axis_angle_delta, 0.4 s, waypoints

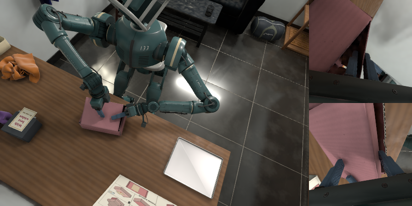R 418 -31 120, 6 18 -98, -99 -14 -8, 78. L 443 33 109, 55 -79 -27, 47 3 88, 14. Base. Camera 770 269 974, -49 -7 -87, -33 94 11

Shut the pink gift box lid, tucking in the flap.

right position: 0.1 -0.1 -0.3; rotation: -0.24 0.97 -0.07 1.0; gripper: 7.8
left position: -1.4 3.5 0.7; rotation: -0.44 0.88 0.20 0.1; gripper: 1.3
base: 0.0 0.0 0.0
